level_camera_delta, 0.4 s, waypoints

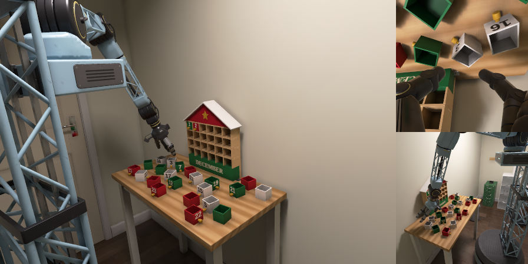R -199 459 1382, 35 92 16, -46 2 89, 60, tips 0 -43 176, 30 125 157, 0 41 178, -30 123 159. Camera 562, -2 25 97, 100 7 0

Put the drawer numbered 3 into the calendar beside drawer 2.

R501497489515439491501t500499500i500500500m500500500r500501499
